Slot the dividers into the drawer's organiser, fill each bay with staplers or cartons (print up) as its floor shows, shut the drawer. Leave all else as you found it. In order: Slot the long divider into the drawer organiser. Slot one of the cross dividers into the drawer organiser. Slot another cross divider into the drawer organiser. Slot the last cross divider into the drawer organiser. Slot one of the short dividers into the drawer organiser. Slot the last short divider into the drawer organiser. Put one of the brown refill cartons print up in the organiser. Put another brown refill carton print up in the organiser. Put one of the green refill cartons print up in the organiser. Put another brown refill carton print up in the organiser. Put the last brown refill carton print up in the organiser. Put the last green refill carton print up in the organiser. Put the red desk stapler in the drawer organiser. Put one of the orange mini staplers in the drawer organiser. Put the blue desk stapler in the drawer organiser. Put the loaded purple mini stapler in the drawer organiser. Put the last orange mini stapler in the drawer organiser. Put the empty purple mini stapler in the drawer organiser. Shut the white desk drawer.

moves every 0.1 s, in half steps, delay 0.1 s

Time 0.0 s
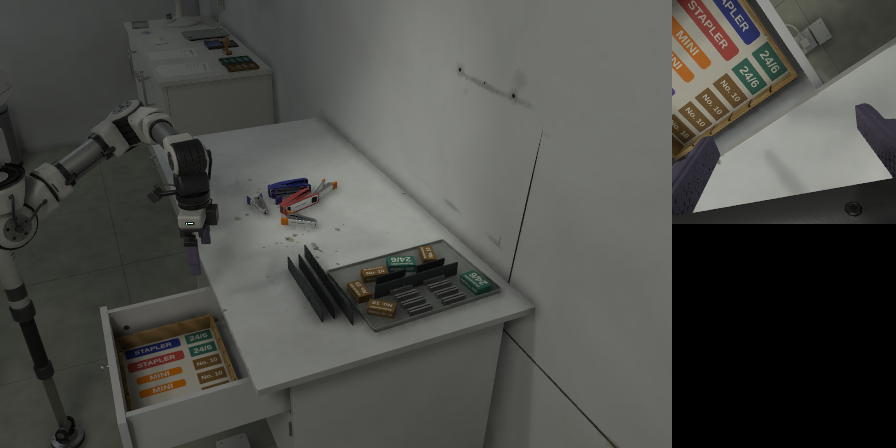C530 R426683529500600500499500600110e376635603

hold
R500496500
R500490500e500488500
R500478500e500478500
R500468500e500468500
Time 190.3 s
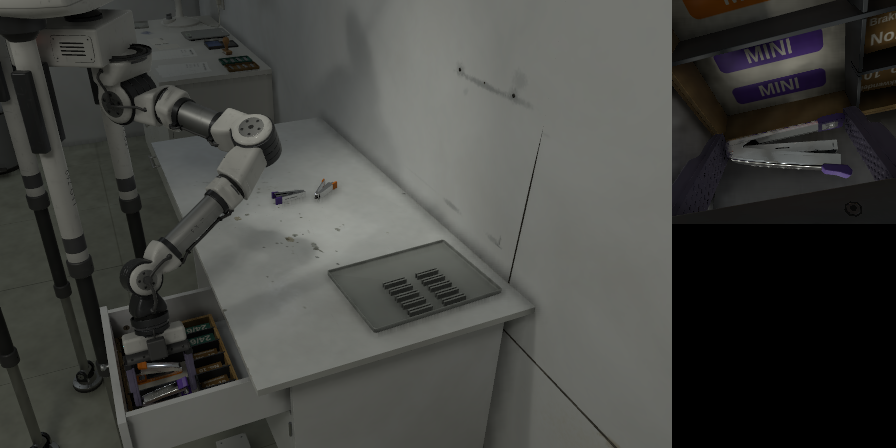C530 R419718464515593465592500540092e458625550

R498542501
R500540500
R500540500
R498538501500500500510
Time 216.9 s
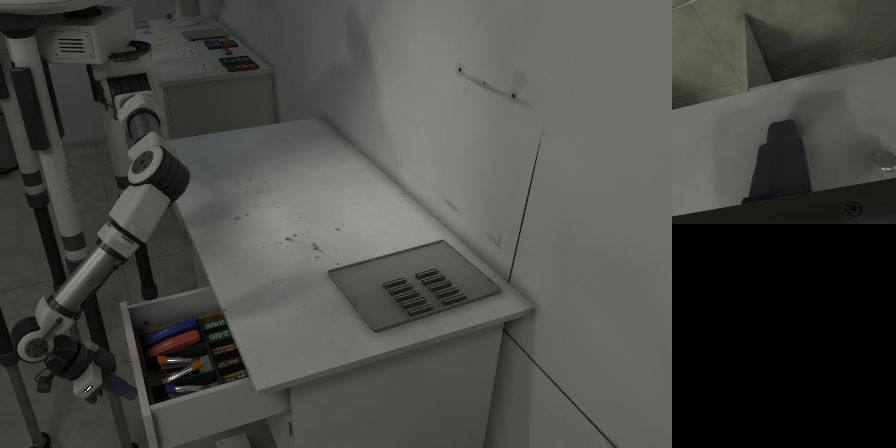C530 R401727474557579523462500593000e417627513

R592496537511498471500
R592496537512500473500
R594494536512500473500
R594494536511498471500e522522514
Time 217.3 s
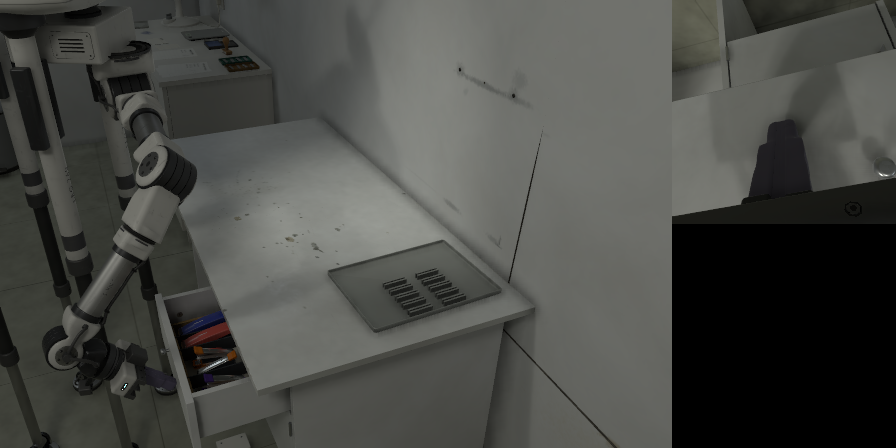C530 R419727482570565529462500592000e420627515

R593494534511498471500e524526518
R591496535512500473500e521520517
R591494535512500473500
R585494531510500473500
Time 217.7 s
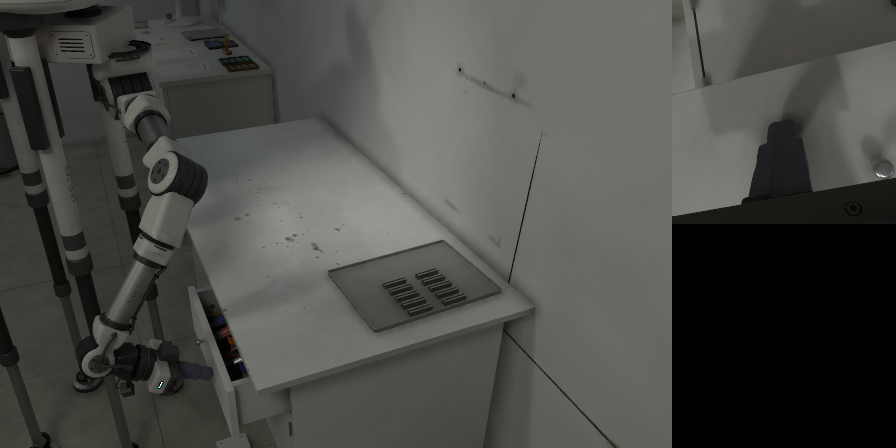C530 R437727489581548534462500592000e424631518

R579494528508500479500
R566494524505500487500e529510520
R555494519e539508528
R534496511
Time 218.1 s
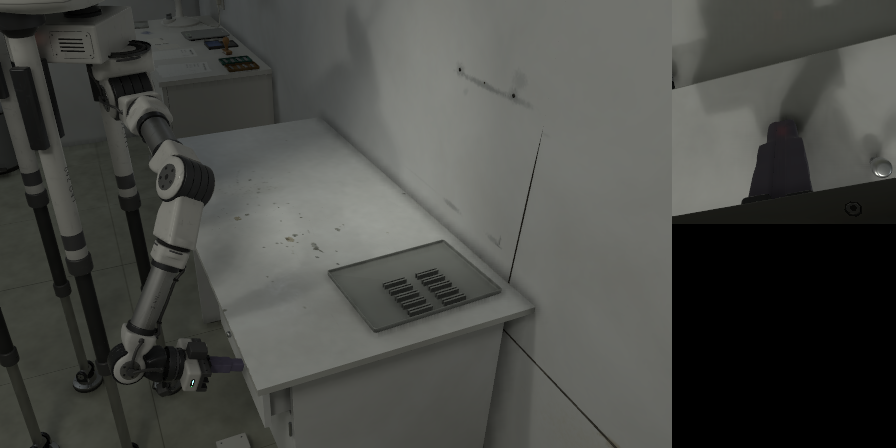C530 R451727495586535536462499592000e428634521

R520496504
hold
hold
R517496503
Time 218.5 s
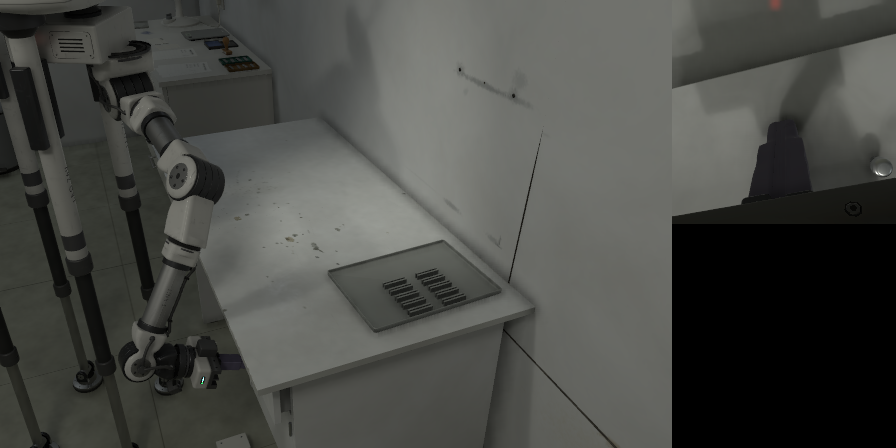C530 R455727497586535536461499592000e431635523

R525496506
R528496509
R528496509
R528496507
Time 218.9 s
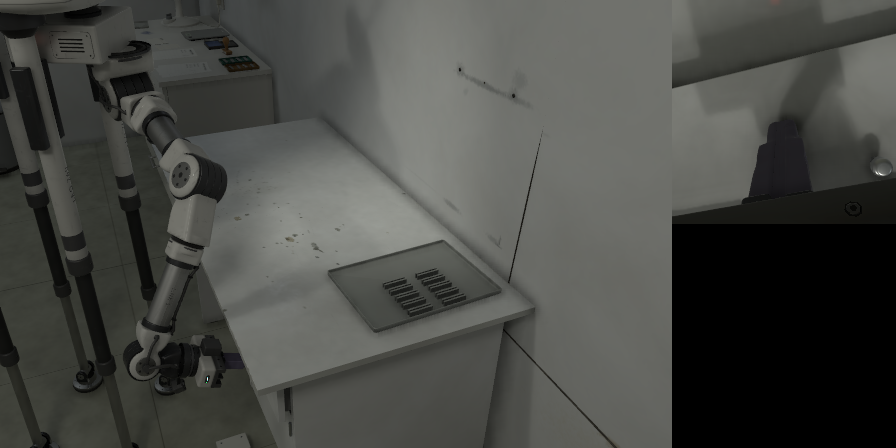C530 R457727498586535536461499592000e432634524

R528496507
R522496505
hold
hold
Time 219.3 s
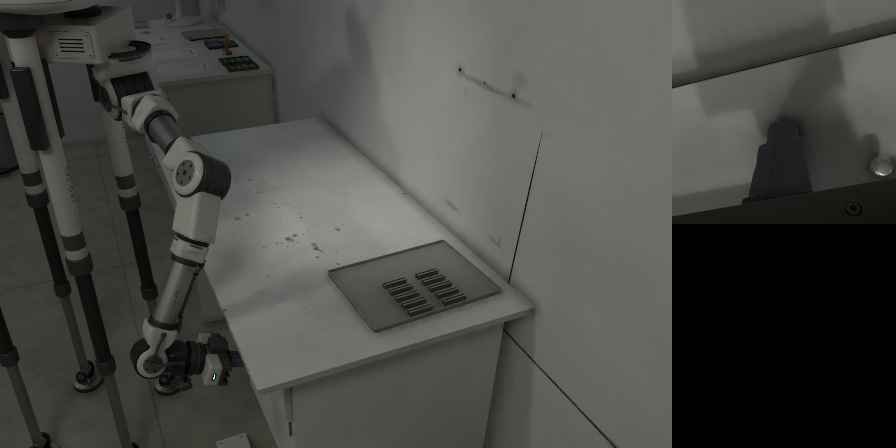C530 R460727499586535536461499592000e434634525

R487496491
R459496479
R428500469
R419500467
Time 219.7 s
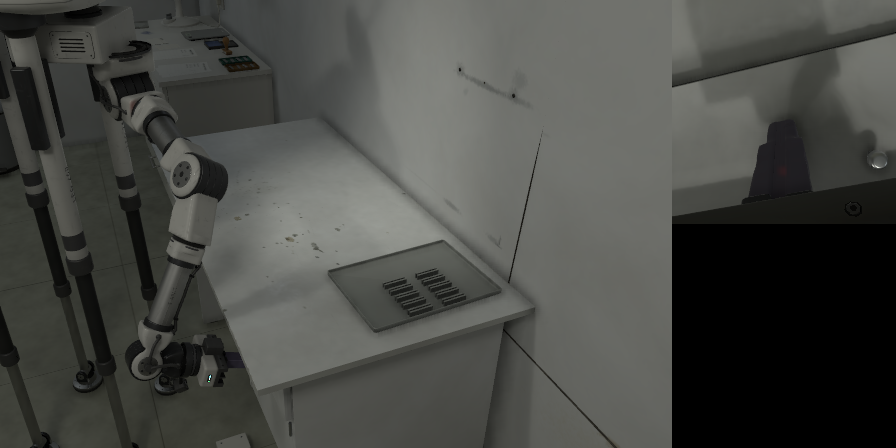C530 R456727497587534536461500592000e431635523

R419498467
R427494470500500500518
R443488476
R457486483500500500539
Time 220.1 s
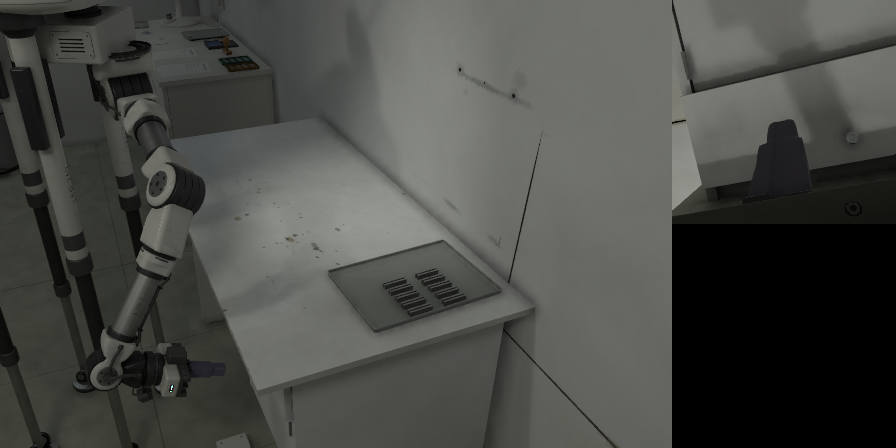C530 R439726490587534536462500592000e421638518

R465482485
R467478486500500500540
R470478487500500500534
R473478488
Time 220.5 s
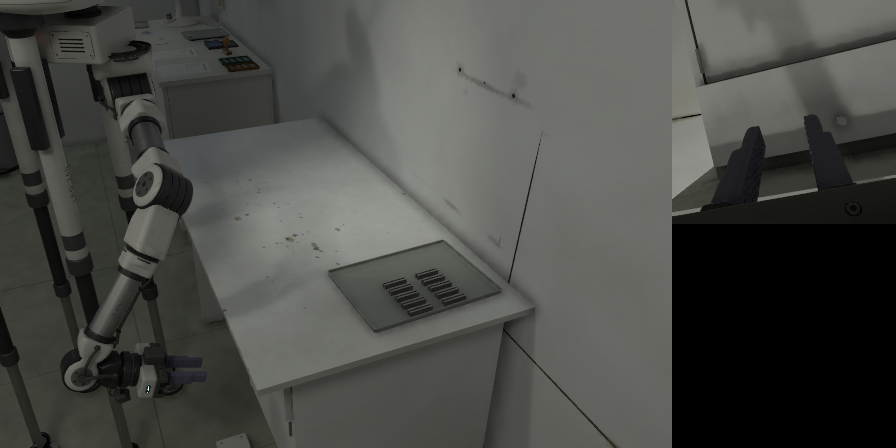C530 R431722486587534536462500592040e416636515

R483486492
hold
hold
hold
